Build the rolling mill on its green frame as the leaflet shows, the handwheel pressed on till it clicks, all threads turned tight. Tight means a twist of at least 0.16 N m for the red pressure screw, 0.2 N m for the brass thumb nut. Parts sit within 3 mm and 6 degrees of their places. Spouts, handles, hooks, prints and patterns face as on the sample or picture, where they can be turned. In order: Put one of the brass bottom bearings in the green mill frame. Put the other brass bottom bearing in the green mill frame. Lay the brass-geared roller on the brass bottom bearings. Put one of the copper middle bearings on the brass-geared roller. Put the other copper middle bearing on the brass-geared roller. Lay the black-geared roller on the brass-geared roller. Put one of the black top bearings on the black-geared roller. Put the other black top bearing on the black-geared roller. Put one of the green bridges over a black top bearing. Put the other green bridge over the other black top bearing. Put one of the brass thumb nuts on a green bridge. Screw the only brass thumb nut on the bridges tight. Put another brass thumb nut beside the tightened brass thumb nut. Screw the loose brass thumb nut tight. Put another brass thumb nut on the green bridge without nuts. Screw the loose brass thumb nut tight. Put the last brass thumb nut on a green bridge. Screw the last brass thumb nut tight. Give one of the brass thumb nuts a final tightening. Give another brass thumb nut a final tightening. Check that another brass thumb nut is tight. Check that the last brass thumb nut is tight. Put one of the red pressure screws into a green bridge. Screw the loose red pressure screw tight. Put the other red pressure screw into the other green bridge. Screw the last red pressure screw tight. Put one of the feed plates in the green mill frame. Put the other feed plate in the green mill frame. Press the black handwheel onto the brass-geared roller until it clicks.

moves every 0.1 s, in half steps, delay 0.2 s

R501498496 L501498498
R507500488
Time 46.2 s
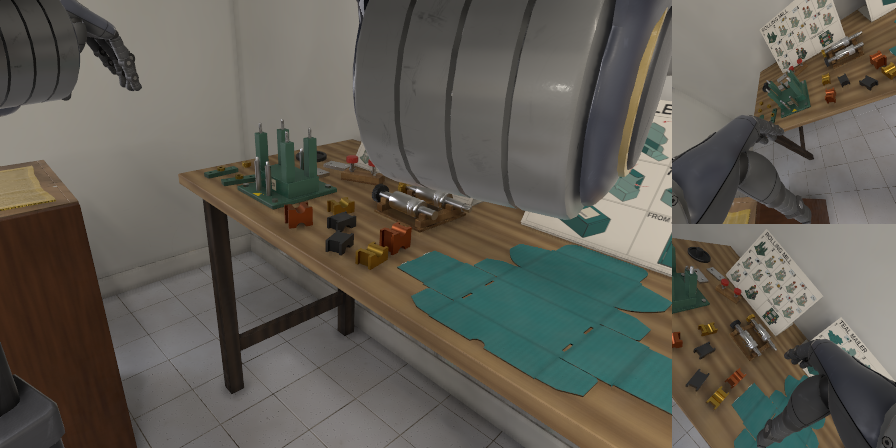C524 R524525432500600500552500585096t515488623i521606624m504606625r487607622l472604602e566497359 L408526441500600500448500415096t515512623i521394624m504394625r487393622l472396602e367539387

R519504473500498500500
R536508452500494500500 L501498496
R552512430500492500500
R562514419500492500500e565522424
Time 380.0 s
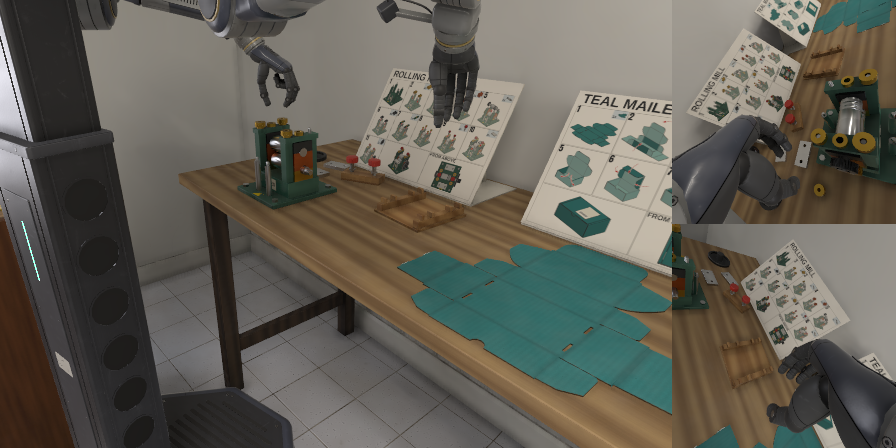C524 R545540460500600500527500596044t515517624i522576626m504576626r487576621l473578609e510482363 L461554565500600500400500503035t515478624i524428625m506428626r490460566l479461560e362479557

L497590509502488499500e527530513
L498580501500496500500e522540512
L499576498e522542510
L498574499e521546508
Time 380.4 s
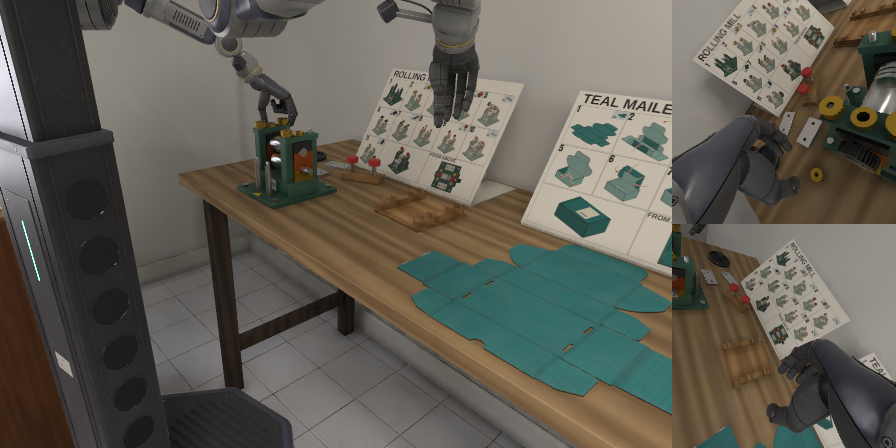C524 R545540460500600500527500596044t515517624i522576626m504576626r487576621l473578609e510482363 L460571570500600500401500484035t515478624i524428625m506428626r490460566l479461560e366482558

L498562499e516542506
L498546499e512532505
L499526498
hold
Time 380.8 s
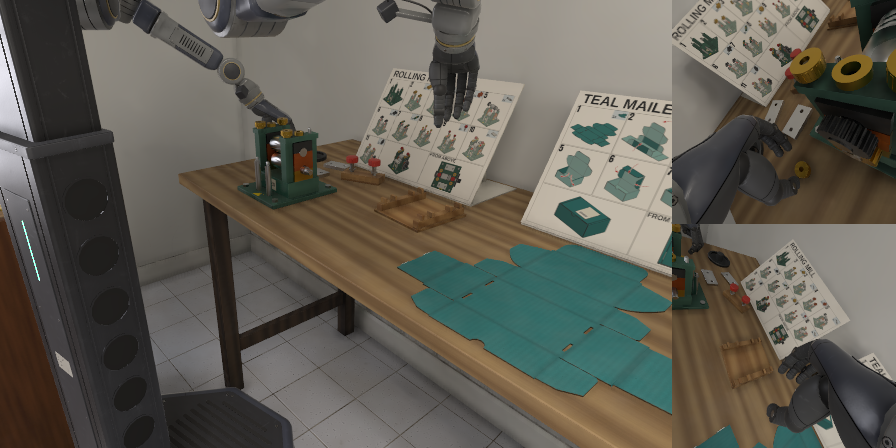C524 R545540460500600500527500596044t515517624i522576626m504576626r487576621l473578609e510482363 L460587570500600500401500484035t515478624i524428625m506428626r490460566l479461560e370492560

hold
hold
hold
hold
L499498498
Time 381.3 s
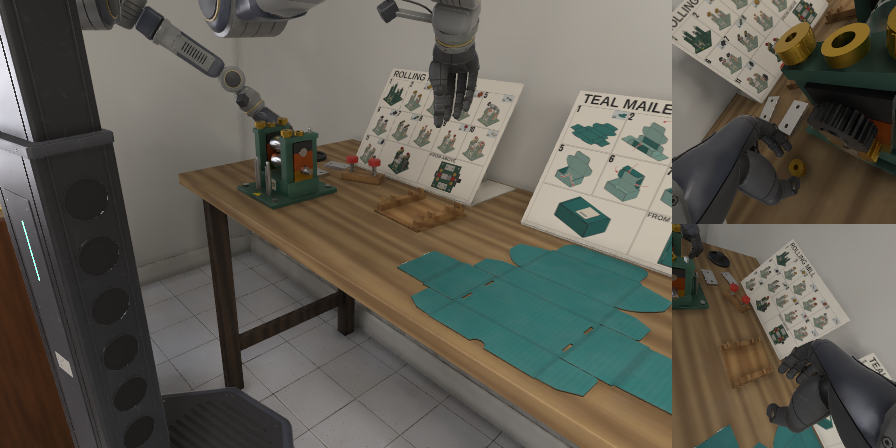C524 R545540460500600500527500596044t515517624i522576626m504576626r487576621l473578609e510482363 L460590570500600500401500484035t515478624i524428625m506428626r490460566l479461560e371494560

hold
L499498498
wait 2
Re501506502 L498512501
L498526501
L498532499
L498530499
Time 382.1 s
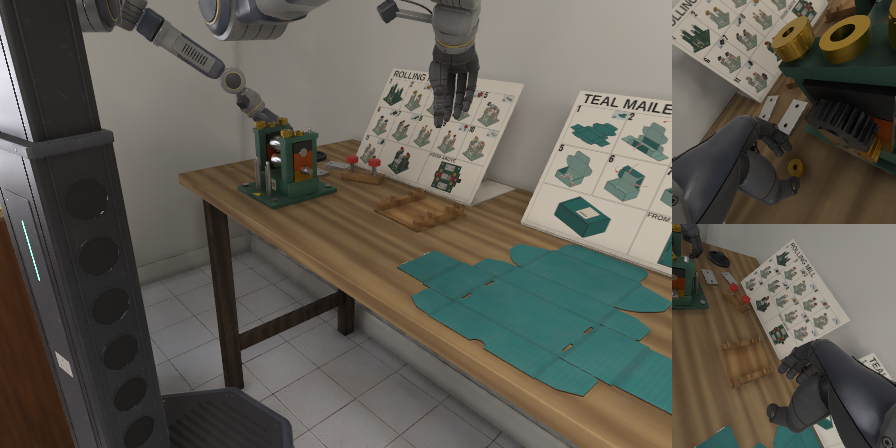C524 R545540460500600500527500596044t515517624i522576626m504576626r487576621l473578609e510483363 L460593570500600500401500484035t515478624i524428625m506428626r490460566l479461560e371497560

L498520499502500499500
hold
hold
hold
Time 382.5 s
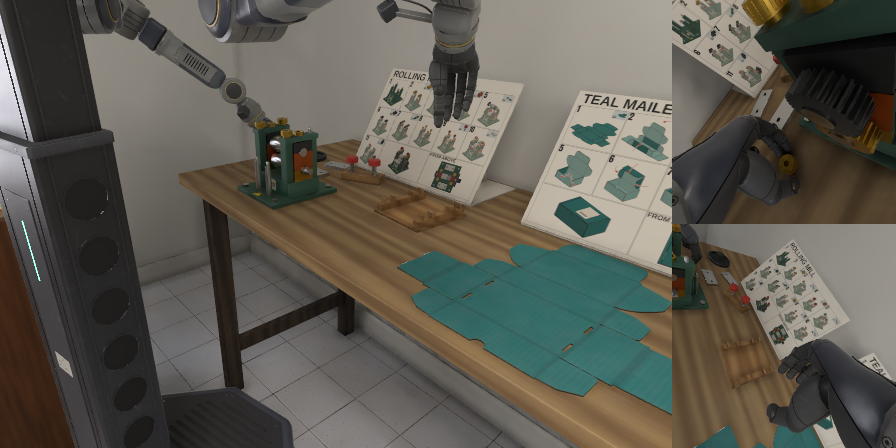C524 R545540460500600500527500596044t515517624i522576626m504576626r487576621l473578609e510483363 L460598570500600500401500484035t515478624i524428625m506428626r490460566l479461560e372500560

Lt500495500i500505500m500505500
Lt500494500m500506500
Li500506500m500506500
Lt500495500i500506500m500506500
Lt500496500i500506500m500506500
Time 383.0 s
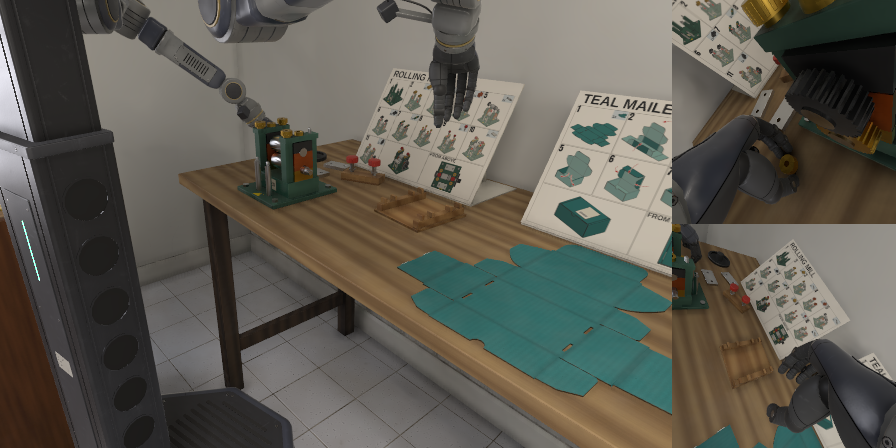C524 R545540460500600500527500596044t515517624i522576626m504576626r487576621l473578609e510483363 L460598570500600500401500484025t515474624i524433626m506433626r490460566l479461560e372500560

Lt500501500i500506500m500503500
Lt500496499i499502500m500503499
Lt501488496i499503498m500505497r500500498l500500498
Lt502481494i499506497m499507496r500500497
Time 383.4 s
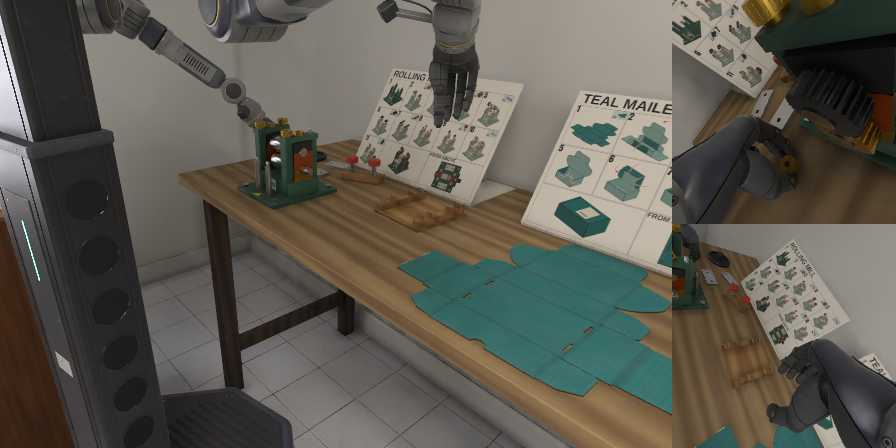C524 R545540460500600500527500596044t515517624i522576626m504576626r487576621l473578609e510483363 L460597570500600500401500484020t515473625i524438626m506437626r490460566l479461560e372500560

Lt502481494i499507497m499508496r500500497l501500497
Lt502483495i498509497r500500497
Lr500500497l501499498e486526496
Lr500500497l501499498e472550490
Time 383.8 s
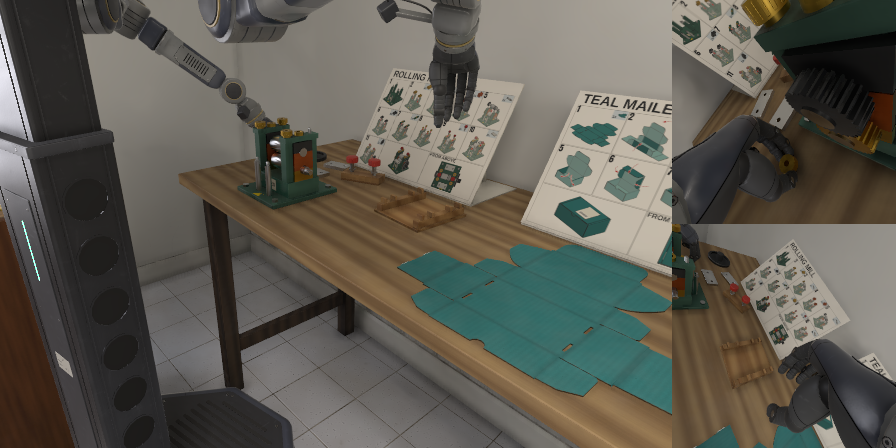C524 R545540460500600500527500596044t515517624i522576626m504576626r487576621l473578609e510483363 L460598570500600500401500484017t515470624i524437625m506437625r490460563l479461557e372500560

Lr500500497l500500498e466558485
Ll500500498e472562481
Lt501484496r500499497l500500498e475562478
L499488498e481536485
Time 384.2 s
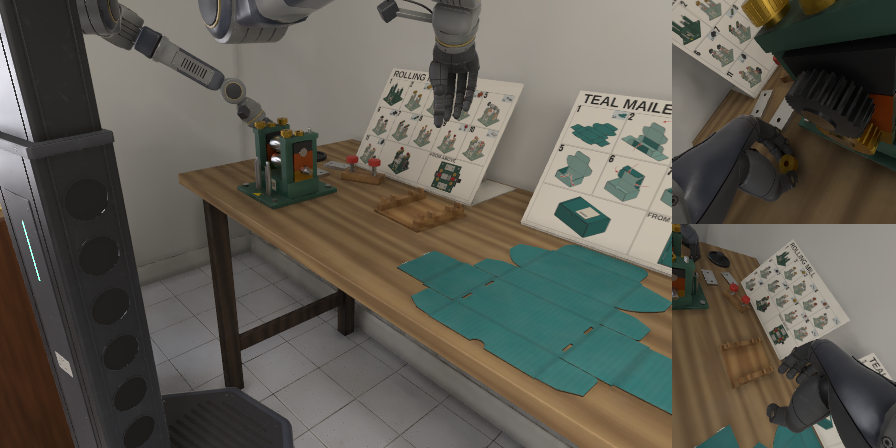C524 R545540460500600500527500596044t515517624i522576626m504576626r487576621l473578609e510483363 L460598570500600500401500484018t515470624i524437625m506438625r490460559l479460554e365511557

L499470498t501484495l500499498
L499444498
L498418501t501483495r500499499
L498404499e487450506
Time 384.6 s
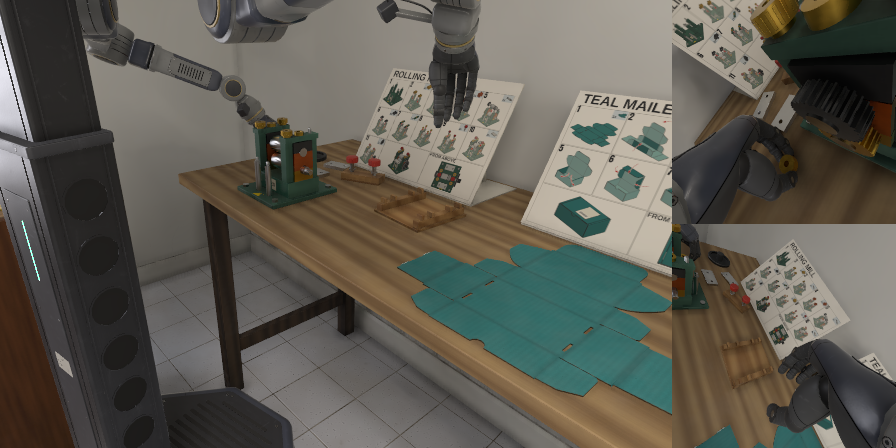C524 R545540460500600500527500596044t515517624i522576626m504576626r487576621l473578609e510483363 L460593570500600501401500484018t515470624i524438625m506437625r490459557l478459552e361513556

L498398499e489444505
L501398496499496498500r499499499l500499500e493440504
L505400488499490498500e495434504
L511406474498478501500e503434503
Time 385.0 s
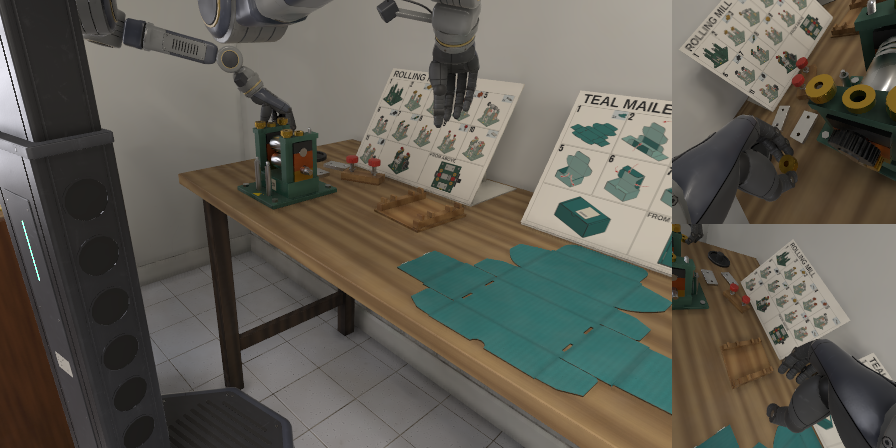C524 R545540460500600500527500596044t515517624i522576626m504576626r487576621l473578609e510483363 L460572571500600501401500484017t515470624i524438625m506437625r490458556l478459551e358501557

L521416458498464501500e523444506
L528436446500452500500
L530458439500444500500
L534470438498440501500
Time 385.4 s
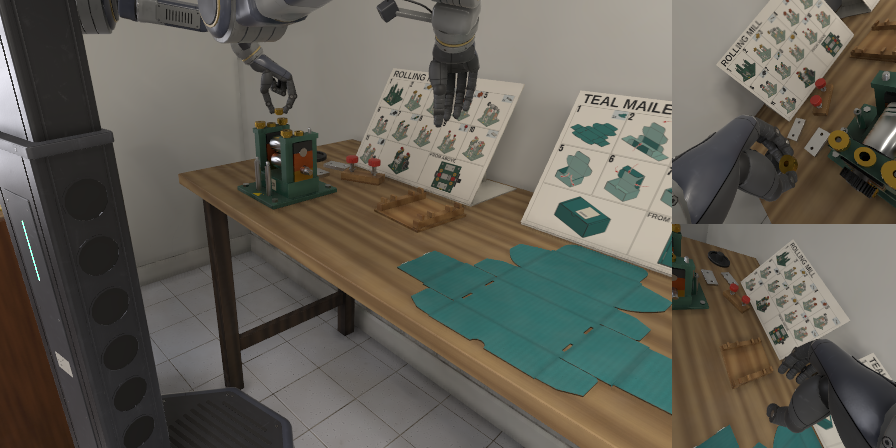C524 R545540460500600500527500596044t515517624i522576626m504576626r487576621l473578609e510482363 L462554565500600500405501468017t515470624i524438625m506437625r490457556l478458551e360491557

L536482437498436501500e606476514
L535490435499434498500e621482508
L534492432499434498500e636490495
L534496432500436500500e643498483
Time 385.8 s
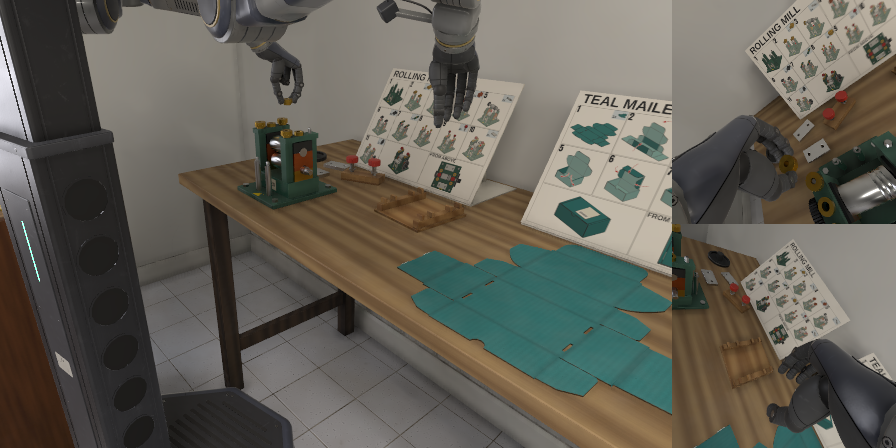C524 R545540460500600500527500596044t515517624i522576626m504576626r487576621l473578609e510483363 L471547550500600500432500426017t515470624i524438625m506437625r490457556l478458551e384482560

L534500432500436500500e641506471
L532506432500434500500e632514461
L533516434498436501500e627504443
L527526442498446501500e603488440
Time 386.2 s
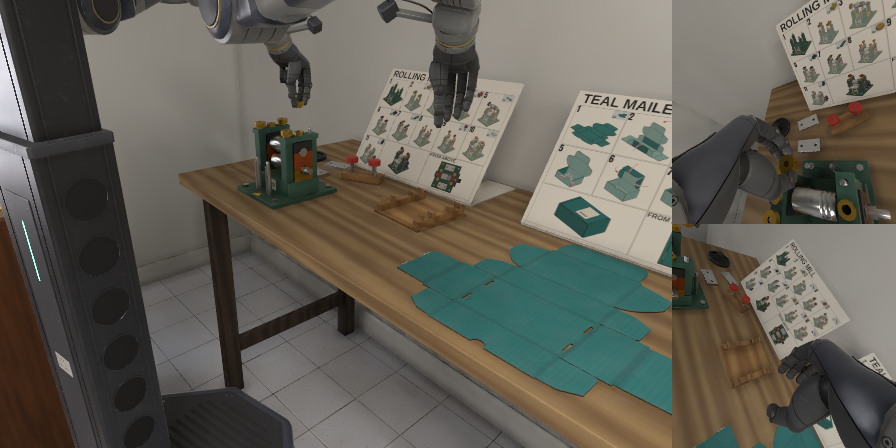C524 R545540460500600500527500596044t515517624i522576626m504576626r487576621l473578609e510483363 L478547537501600500469501405017t515470624i524438625m506437625r490457556l478458551e406482557

L516530464500466500500e563490458
L504530486500484500500e528502481
L497516497
L496504499
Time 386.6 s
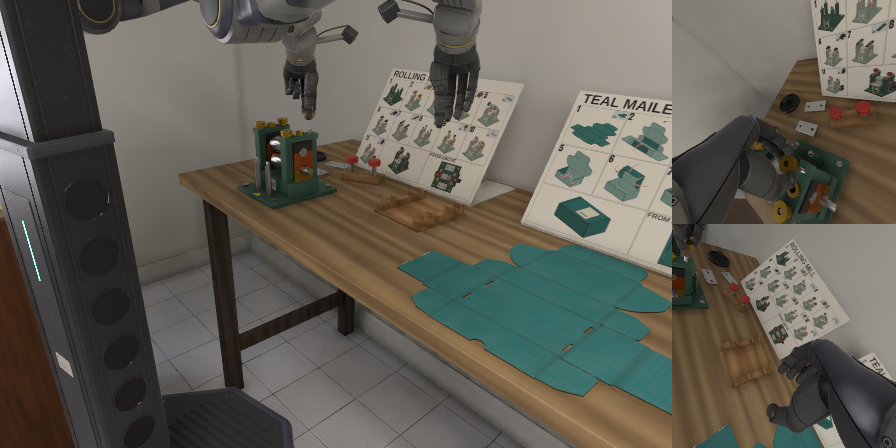C524 R545540460500600500527500596044t515517624i522576626m504576626r487576621l473578609e510482363 L484553525500600500509500400017t515470624i524438625m506437625r490457556l478458551e429482545

hold
hold
L500500500
L500502500
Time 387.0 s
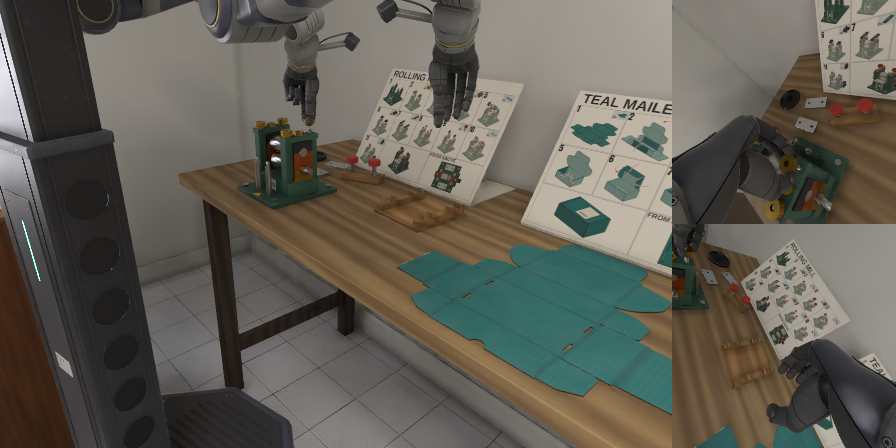C524 R545540460500600500527500596044t515517624i522576626m504576626r487576621l473578609e510483363 L484554525500600500510500400017t515470624i524438625m506437625r490457556l478458551e429482545

L498508501500502500500
L498512501
L498514499
L498514499
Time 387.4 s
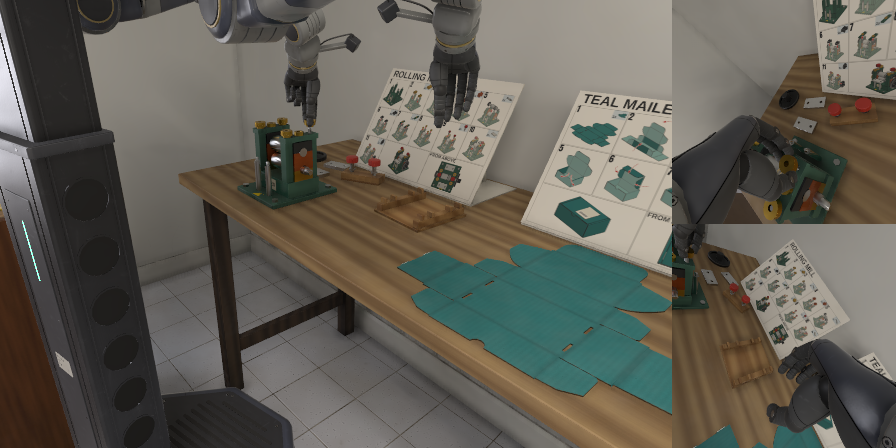C524 R545540460500600500527500596044t515517624i522576626m504576626r487576621l473578609e510483363 L484556525500600500509500400017t515470624i524438625m506437625r490457556l478458551e429484545

hold
hold
L498502499500504500500
L498502499500510500500t501485496i499508498m500507498
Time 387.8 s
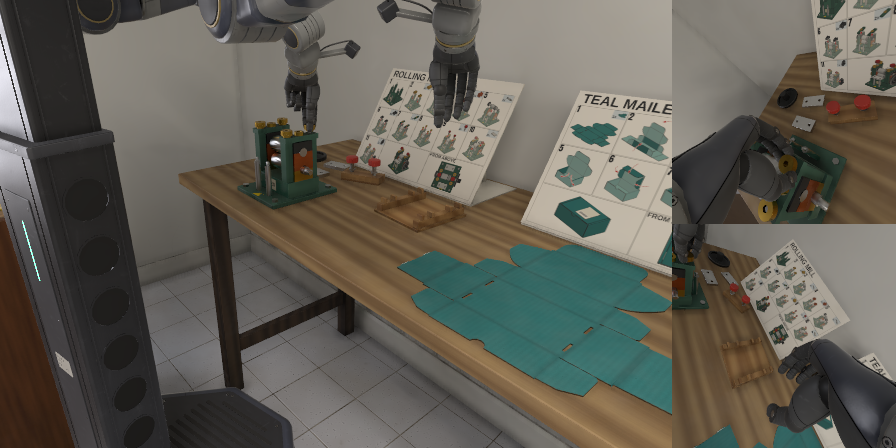C524 R545540460500600500527500596044t515517624i522576626m504576626r487576621l473578609e510483363 L484558525500600500509500400017t514470624i524438625m506437625r490457556l478458551e430485545

L498502499500520500500
L498502499500536500500i499507498
L498502501499564498500t501486496e455480526
L498502501499590498500e431470535
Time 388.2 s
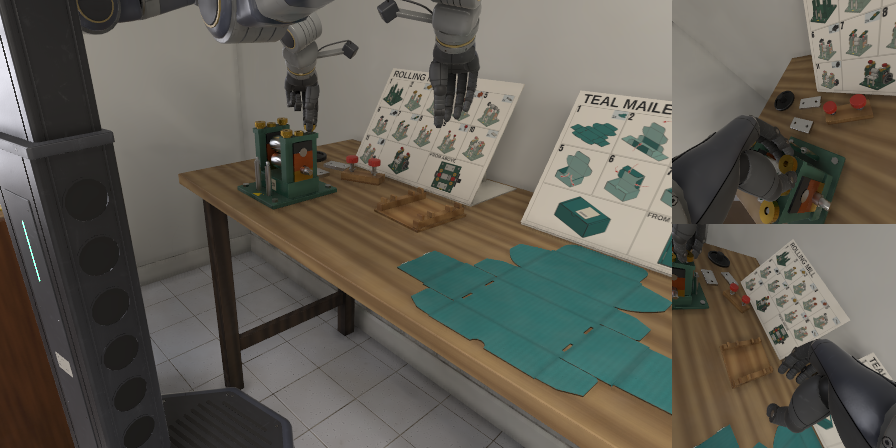C524 R545540460500600500527500596044t515517624i522576626m504576626r487576621l473578609e510483363 L484558525500600500498500400017t514470624i524438625m506437626r490457556l478458551e427484547

L498502501500602500500
L498502501500606500500e406480536
L498502499500606500500
L498502499500602500500e411484522
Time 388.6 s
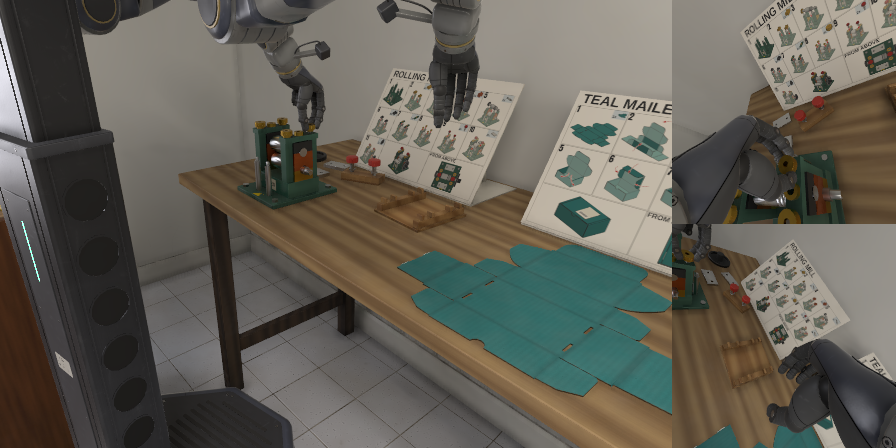C524 R545540460500600500527500596044t515517624i522576626m504576626r487576621l473578609e510483363 L484558525500600500437500423018t514471624i524438625m506438625r490457556l478458551e410478555

L498502499500584500500
L498502499499566498500e466470498
L498502499499556498500
L498502499500554500500
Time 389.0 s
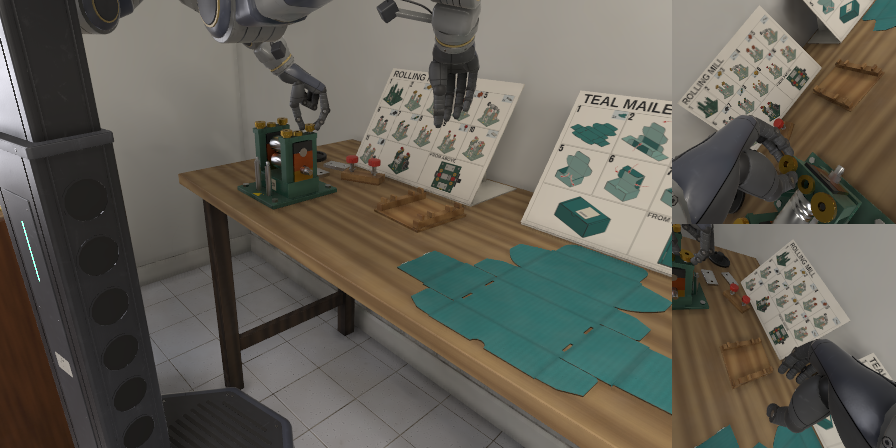C524 R545540460500600500527500596044t515517624i522576626m504576626r487576621l473578609e510483363 L484558525499600500402499480017t514471624i524438625m506438625r490457556l478458551e397473557

L498502501500552500500e487508504
L498502501499550498500
L498502501499550498500
L498502501498552501500e485582519
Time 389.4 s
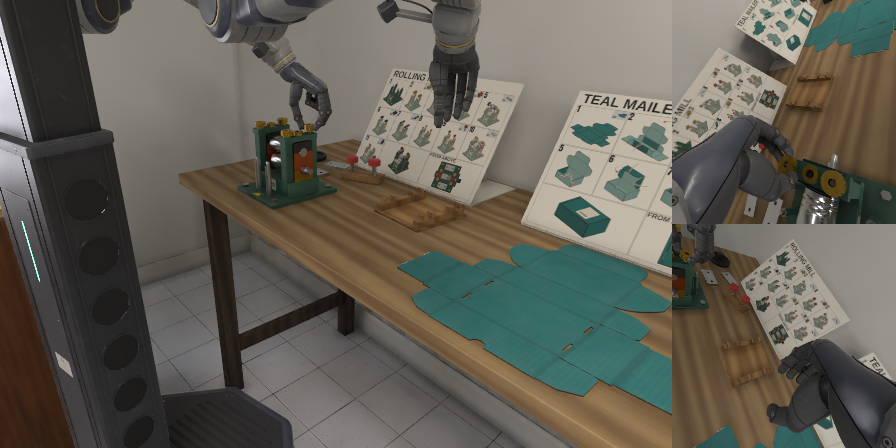C524 R545540460500600500527500596044t515517624i522576626m504576626r487576621l473578609e510483363 L484558525500600501402500519018t514471624i524438625m506438625r490457556l478458551e393475558

L500502500498562501500
L500502500500574500500e514580506
L498502501500584500500m500505498
L500502500500594500500e562554490
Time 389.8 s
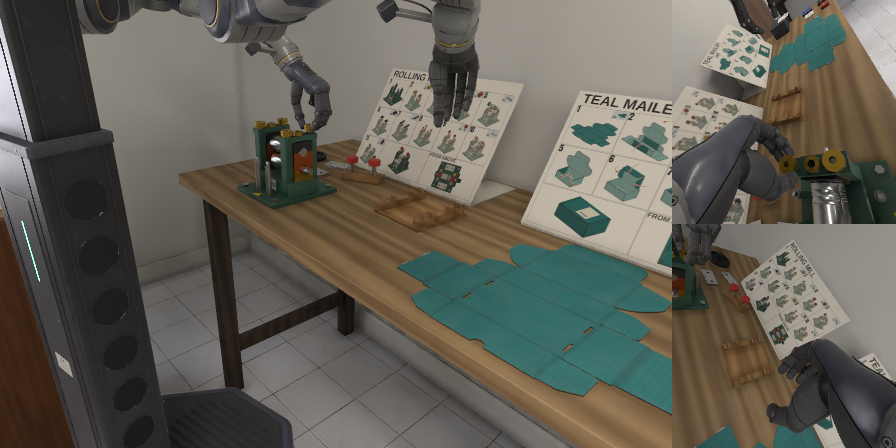C524 R545540460500600500527500596044t515517624i522576626m504576626r487576621l473578609e510483363 L484558525500600500419500558018t515471624i524438625m506438625r490457556l478458551e392492561

L500502500500602500500e586532481
L499502498500606500500
L499502498500606500500e606502462
L499500498500606500500
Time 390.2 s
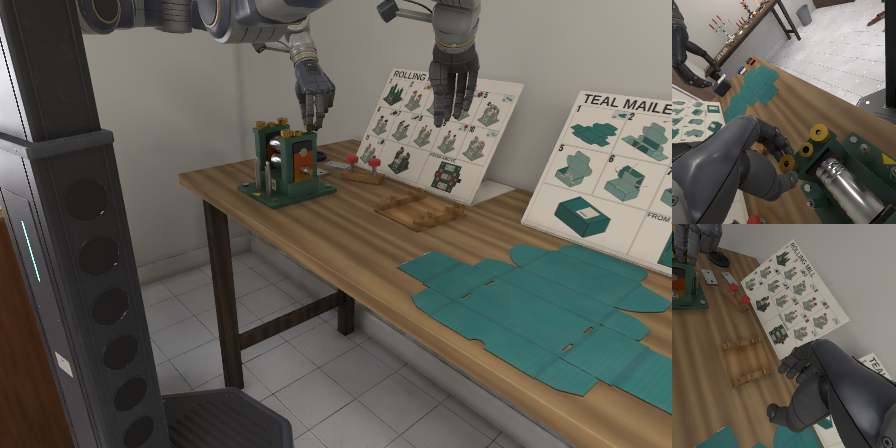C524 R545540460500600500527500596044t515517624i522576626m504576626r487576621l473578609e510483363 L484558525500600501477499597018t515471624i524438625m506438625r490457556l478458551e409500557

L499500498500598500500
L499500498500582500500e576490454
L499500498500560500500
L499500498500530500500t498486496
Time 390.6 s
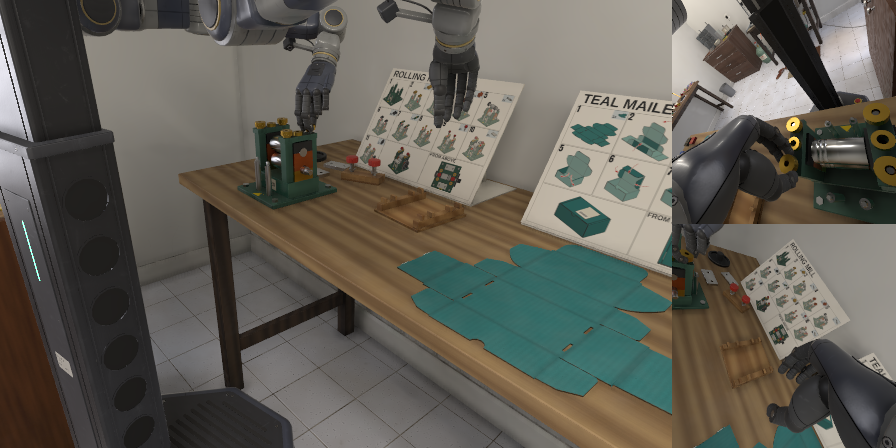C524 R545540460500600500527500596044t515517624i522576626m504576626r487576621l473578609e510483363 L484558525500600500548500587018t516471624i524437625m506438625r490457556l478458551e427499548

L499500498500510500500
hold
hold
hold
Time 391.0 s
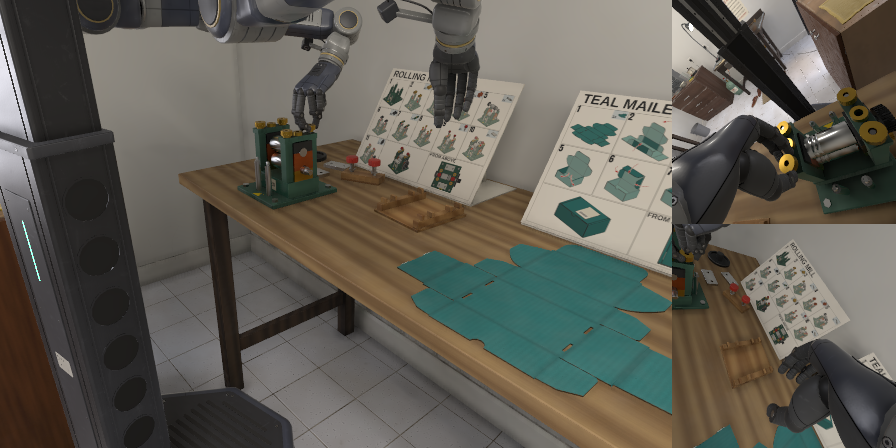C524 R545540460500600500527500596044t515517624i522576626m504576626r487576621l473578609e510483363 L484558525500600500565500576018t515470624i524437625m506438625r490457556l478458551e430498545

Le499514498
hold
Lt499489497i499506499m500505499e501522498
L499494498500496500500t499496499i500502499m500502499
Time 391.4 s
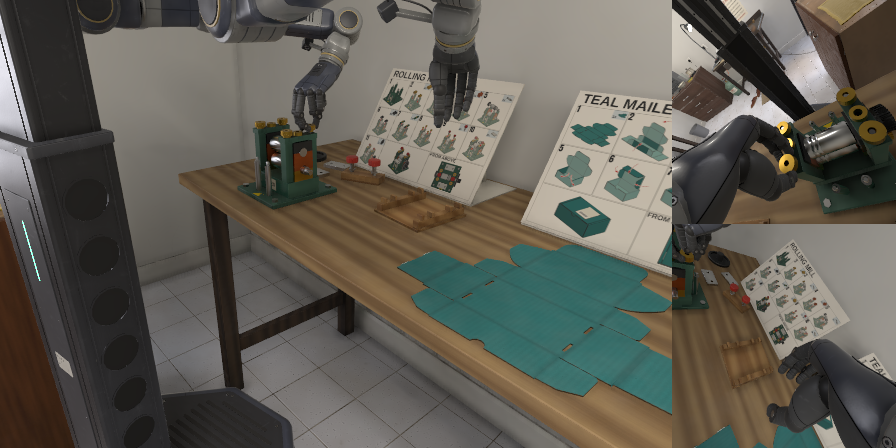C524 R545540460500600500527500596044t515517624i522576626m504576626r487576621l473578609e510482363 L484558525500600500565500576018t515470624i524437625m506438625r490457556l478458551e430500545

L498488499500492500500t500501500i500499500m500499500
L497484497499482498500t500502500i500498500m500498500e483492511
L495484497499466498500t500503500i500497500m500497500e473492521
L496492499500438500500t500504500i500496500m500496500e451504531
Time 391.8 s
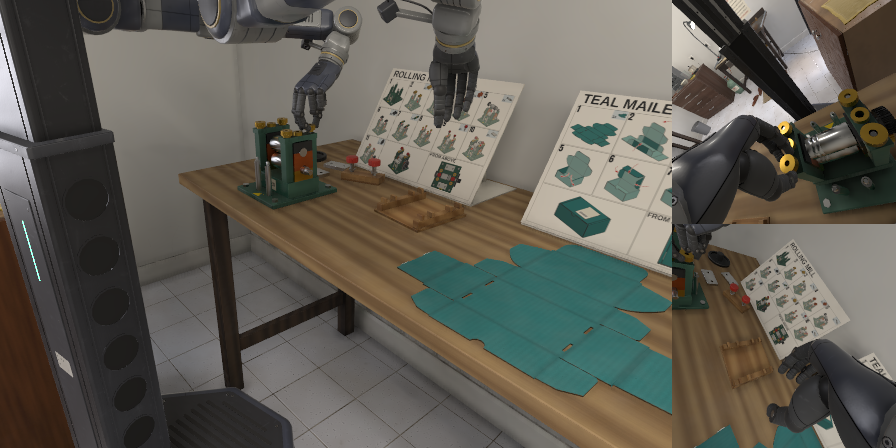C524 R545540460500600500527500596044t515517624i522576626m504576626r487576621l473578609e510483363 L484557525500600500563500578020t515471624i524436625m506436626r490457556l478458551e429502546

L496498501500410500500i500496500m500495500r500502503l500500502e421516542
L496498501499396498500r500502506l501502505
L496500499499394498500i499499500r501502506l500501503
L498498499499394498500r500500502l501502505
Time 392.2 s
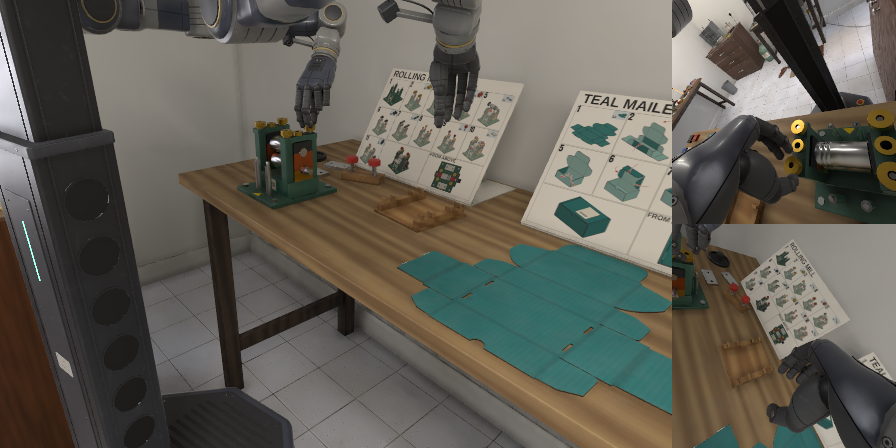C524 R545540460500600500527500596044t515517624i522576626m504576626r487576621l473578609e510482363 L484555525500600501522499597028t515475624i524432626m506432626r490458557l478458552e418502553

L498498499499394498500r500500502e404502522
L498498499498398499500r500500502e417478516
L498498499498404499500r500501503l500500502e441424513
L498498499500418500500r500500502e474386504
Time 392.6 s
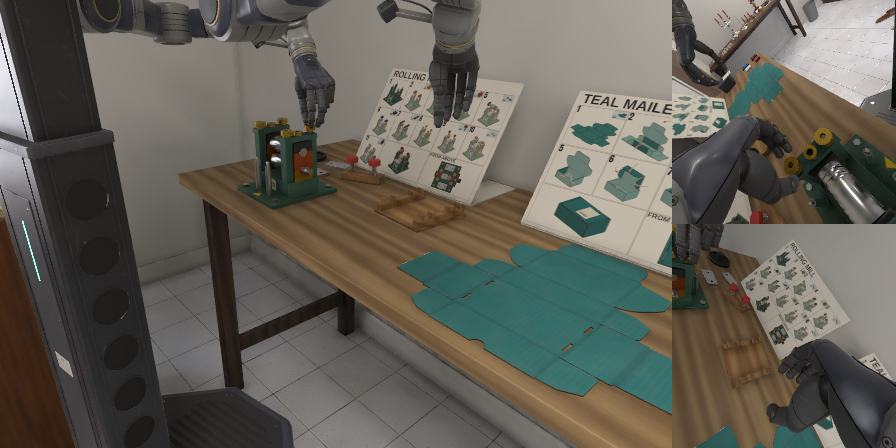C524 R545540460500600500527500596044t515517624i522576626m504576626r487576621l473578609e510482363 L484555525500600501437499578030t515476624i523431626m506430626r490460563l479461558e393503561

L498500499500434500500r500500502e496390493
L498500499499442498500
L498500499499446498500e523416479
L498498499498448501500
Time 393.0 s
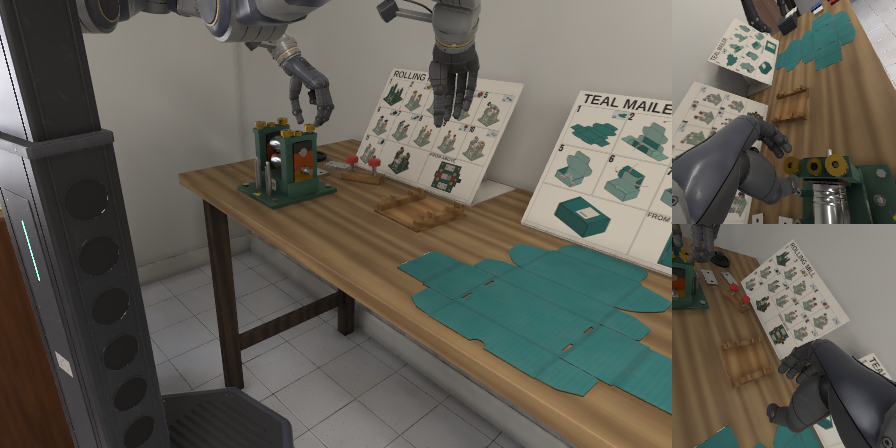C524 R545540460500600500527500596044t515517624i522576626m504576626r487576621l473578609e510483363 L484556525500600501405500531030t515476624i523431626m506430626r490460565l478461559e390480560

L498498499498446501500e532450480
L498498499499446498500
L500498500499446498500
L500498500500432500500e544508495
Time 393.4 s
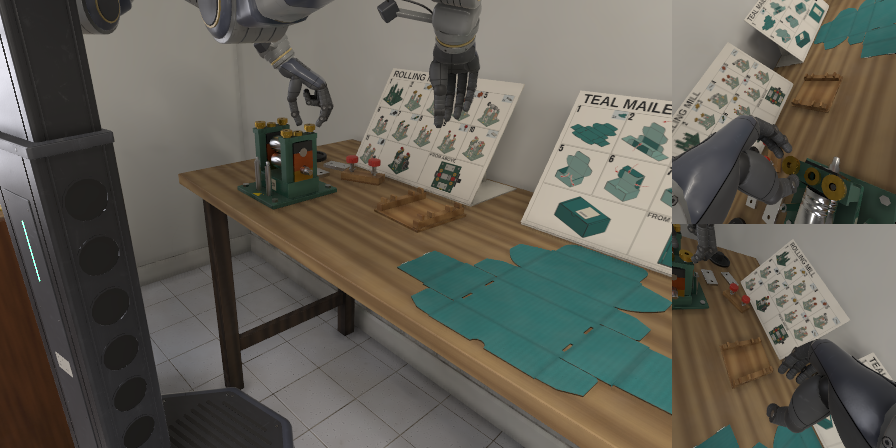C524 R545540460500600500527500596044t515517624i522576626m504576626r487576621l473578609e510483363 L484556525500600500400500492030t515476624i523431626m506430626r490460566l478461559e396469556

L498498501500414500500
L499498498499400498500e589512476
L499500498500394500500
L498498499501394502500e597518461
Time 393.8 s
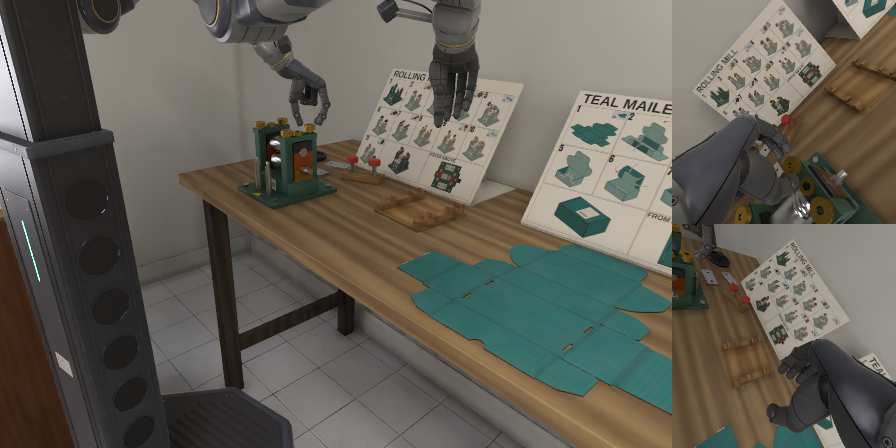C524 R545540460500600500527500596044t515517624i522576626m504576626r487576621l473578609e510483363 L484555525500600500420500440030t515476624i523431626m506430626r490460566l478461559e409472553

L496500499500392500500
L496504499500408500500e572526462
L495510497499436502500
L496510499501464502500
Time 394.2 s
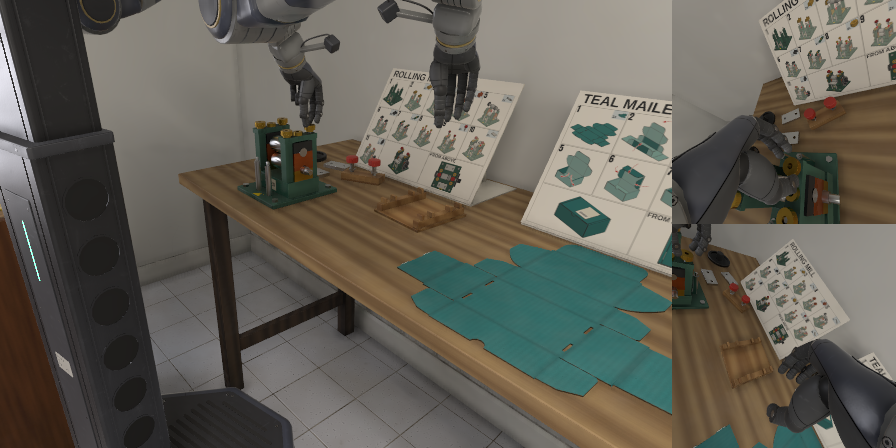C524 R545540460500600500527500596044t515517624i522576626m504576626r487576621l473578609e510483363 L484555525501600500478500403030t515476624i523431626m506430626r490460566l478461559e423475547

L496506499
hold
hold
L498500499t500496500i500505500m500505500
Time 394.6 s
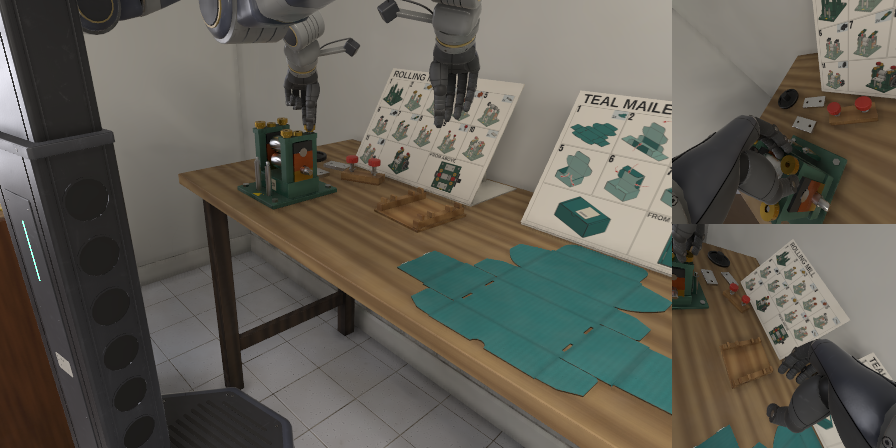C524 R545540460500600500527500596044t515517624i522576626m504576626r487576621l473578609e510482363 L484557525500600501509501400030t515476624i523431626m506430626r490460566l478461559e430479543

Lt500495500i500506500m500506500
Lt500495500i500506500m500506500
Lt500496500i500506500m500506500
Lt500500499i500502499m500502499
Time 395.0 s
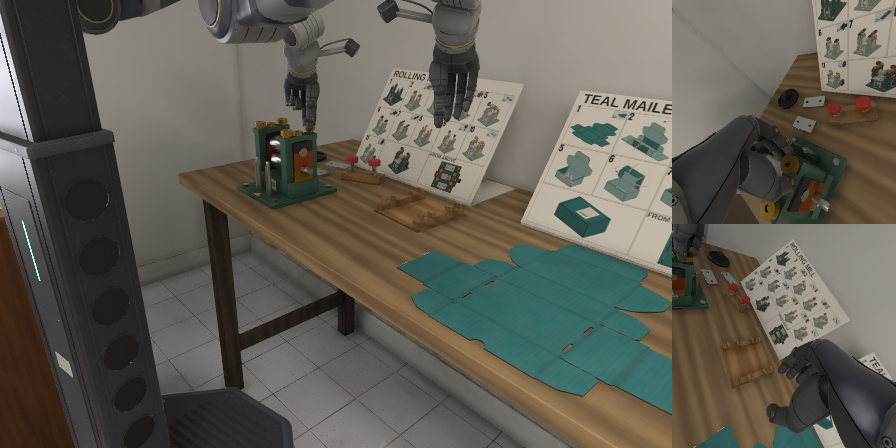C524 R545540460500600500527500596044t515517624i522576626m504576626r487576621l473578609e510483363 L484557525500600501509500400022t515472624i524435626m506435626r490460566l478461559e430479543

Lt501494498i500504498m500503498r500500499l501500499
Lt501488497i499505498m500505497r500500497l501500497
Lt502485496i499507498m500507497
Lr500500497l501500497
L498498499500502500500i499508498r500500497
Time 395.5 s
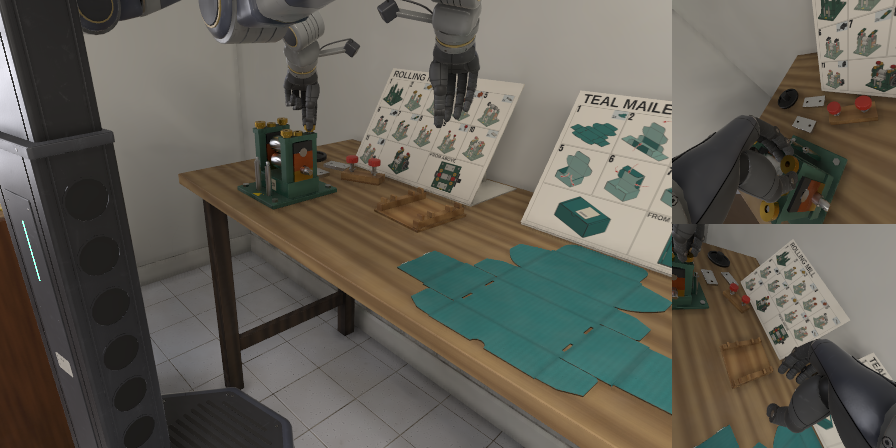C524 R545540460500600500527500596044t515517624i522576626m504576626r487576621l473578609e510483363 L484557525500600500509500400019t515471624i524437625m506437625r490460563l479461557e430479543

L498498499498508501500l500500498
L498498499498520501500r500500497l500500498
L498498499499536498500e480486510
L498498501499564498500r500499497l500499498
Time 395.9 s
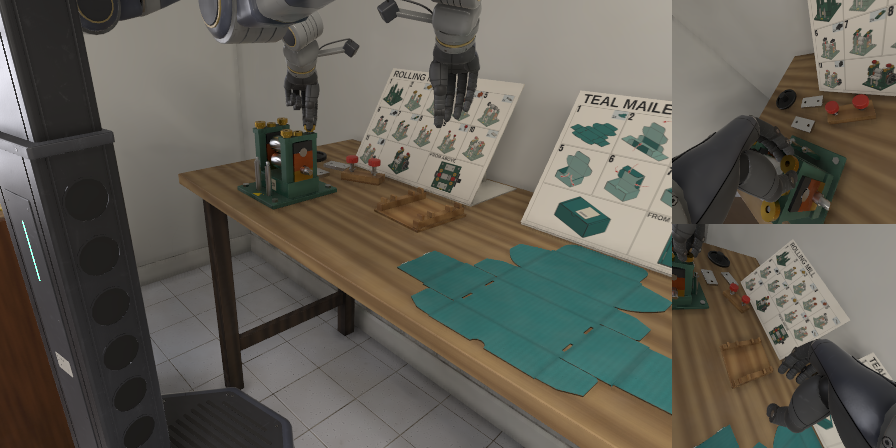C524 R545540460500600500527500596044t515517624i522576626m504576626r487576621l473578609e510483363 L484557525499600500501500400018t516470624i524437625m506437625r490460560l479460554e429479544

L498498501500590500500e433474534
L498498501500602500500e417474537
L498500499499604498500t500487497r500499499l500499498e408480536
L498500499499602498500
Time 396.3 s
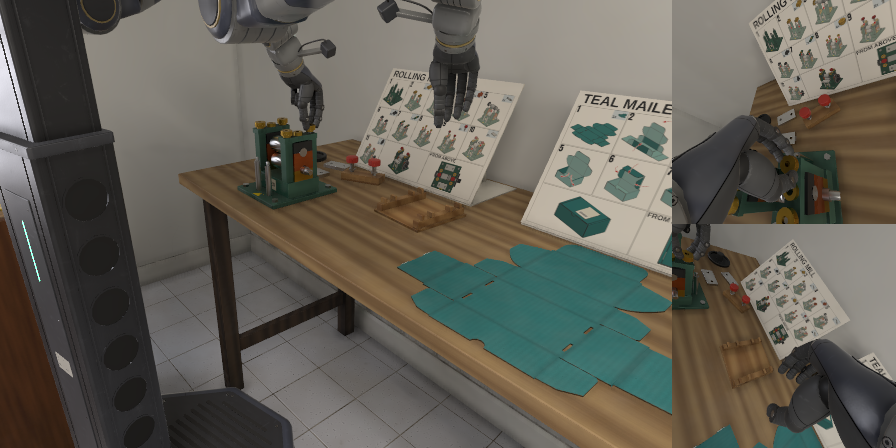C524 R545540460500600500527500596044t515517624i522576626m504576626r487576621l473578609e510483363 L484557525499600500452500412018t516470624i524437625m506437625r490460558l479460553e420475549

L498498499500600500500e416486521
L498498499500582500500t500487496r499499499
L498500499498562499500e468474497
L498500499498552499500
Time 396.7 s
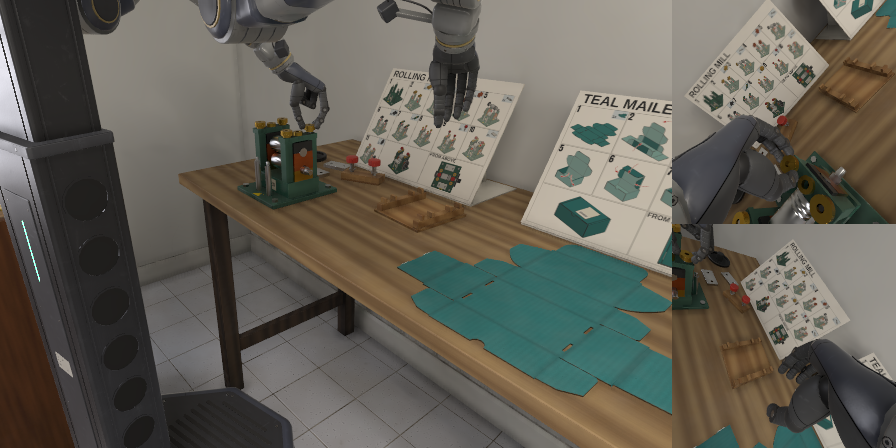C524 R545540460500600500527500596044t515517624i522576626m504576626r487576621l473578609e510483363 L484557525499600501403499475018t516470624i524437625m506437625r490459556l478459551e399470555

L498498499499550498500e482502503
L498498499500548500500e476538518
L498500499500548500500
L498500499499550498500
